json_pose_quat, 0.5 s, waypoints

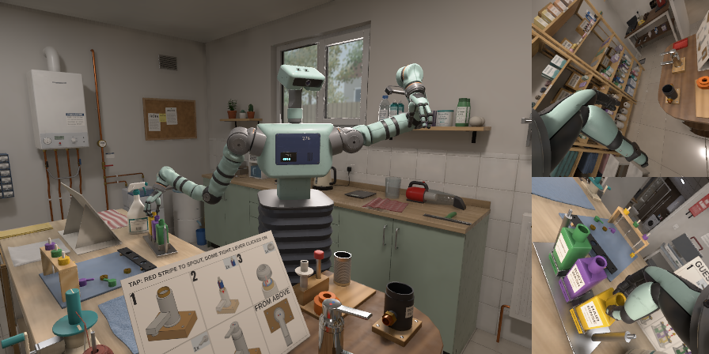R -153 -661 137, 0 0 -100, 77 -63 -1, 17, tips 13 24 104, 18 53 105, 3 53 106. L 317 367 561, 0 0 -100, -100 0 0, 81, tips 13 10 103, 18 -89 104, 3 -90 105. Base. Camera 1360 -246 571, -98 9 -17, 9 100 -1
{"right": {"position": [-0.153, -0.661, 0.137], "rotation": [0.002, -0.904, -0.428, 0.001], "gripper": 0.017, "thumb": [0.013, 0.024, 0.104], "index": [0.018, 0.053, 0.105], "middle": [0.003, 0.053, 0.106]}, "left": {"position": [0.317, 0.367, 0.561], "rotation": [0.001, -0.707, 0.707, -0.001], "gripper": 0.081, "thumb": [0.013, 0.010, 0.103], "index": [0.018, -0.089, 0.104], "middle": [0.003, -0.090, 0.105]}, "base": [0.000, 0.000, 0.000]}

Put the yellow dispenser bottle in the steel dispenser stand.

{"right": {"position": [-0.153, -0.662, 0.137], "rotation": [0.003, -0.904, -0.428, 0.001], "gripper": 0.023, "thumb": [0.013, 0.020, 0.105], "index": [0.018, 0.056, 0.105], "middle": [0.003, 0.056, 0.106]}, "left": {"position": [0.317, 0.366, 0.561]}}
